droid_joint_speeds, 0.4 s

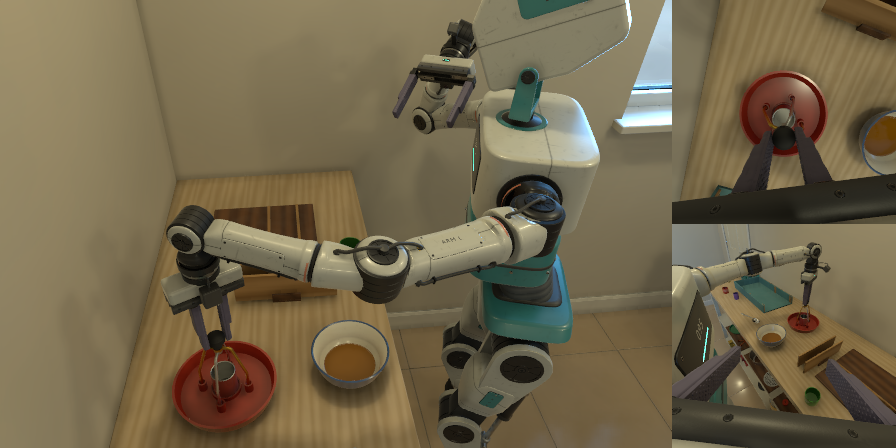R joints 54 37 14 144 -65 102 28, 270 -119 393, 28 82 -50, 92 -38 -10, 128. L joints 92 40 -80 42 -97 98 -44, 596 437 169, 0 -1 -100, -72 -70 1, 33. Torso joints 390. Base. Camera 242 1018 930, 16 -78 -61, -98 -21 0

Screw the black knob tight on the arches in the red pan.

[0.00, 0.00, 0.00, 0.00, 0.00, 0.00, 0.00, 0.00, 0.02, -0.01, -0.04, -0.01, 0.02, -0.01, -2.01, 1.00, 0.000, 0.000, 0.000, 0.000]
